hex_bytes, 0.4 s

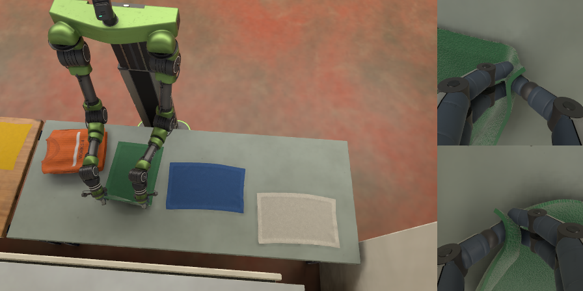R -623 1718 425, -1 100 -8, -34 7 94, 0, tips 0 -5 141, 12 6 144, -12 8 145. L -387 1718 402, -1 100 -8, 8 -8 -99, 0, tips 0 6 145, 12 -5 147, -12 -5 147. Base. Camera 2599, 1 91 40, 100 -2 0

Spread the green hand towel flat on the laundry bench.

89569F9707CD7F27B9FFF8008008008008008008008008007D098897284C8157BFFFF800800800800800800800800800800800800
